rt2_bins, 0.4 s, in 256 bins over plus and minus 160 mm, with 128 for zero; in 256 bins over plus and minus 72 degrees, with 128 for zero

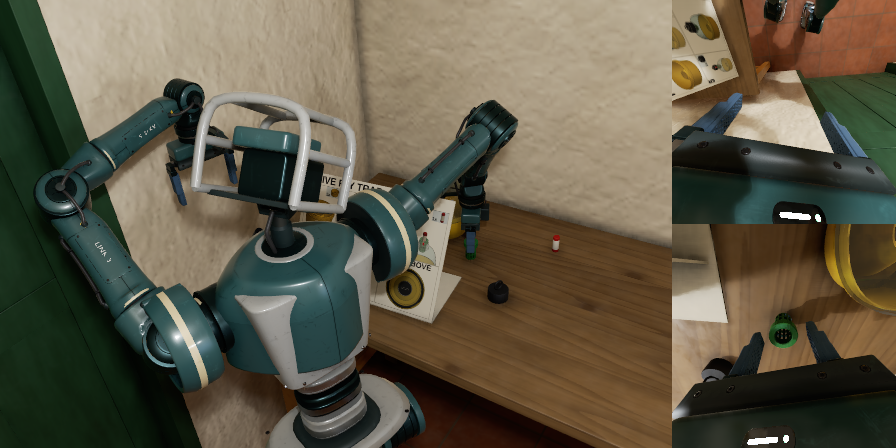R 191 -628 56, 0 -1 -100, 65 -76 0, 60. L 363 -10 422, 0 0 -100, 0 100 0, 110. Base. Camera -754 377 1071, 70 -44 -56, -58 -80 -11

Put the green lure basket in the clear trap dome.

0 128 128 128 128 128 128 198 128 128 128 128 128 128 0 128 128 128
